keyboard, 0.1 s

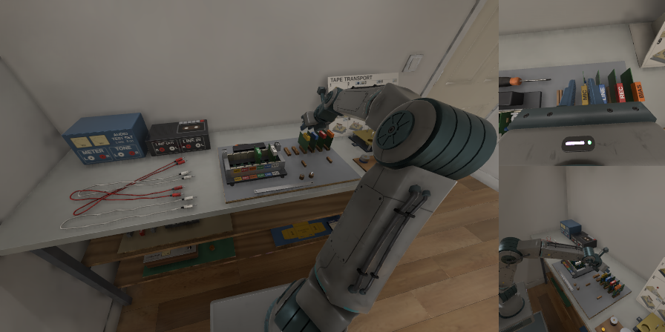R 247 374 703, -15 74 66, 97 0 22, 24. Base. Camera 504, 0 65 76, 100 0 0

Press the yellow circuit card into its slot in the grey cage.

-
